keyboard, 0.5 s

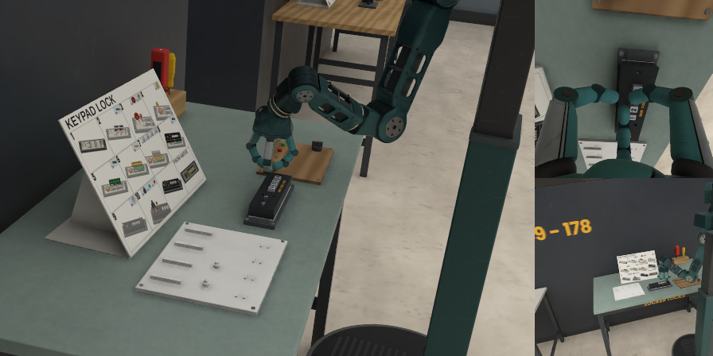R 65 679 1590, 0 100 -1, 79 0 -62, 17, tips 0 -17 137, 14 8 136, -15 9 137. Base. Camera 744, 4 40 91, 100 -9 0

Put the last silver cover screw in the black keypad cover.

> d10 r1 w114 e17 x1
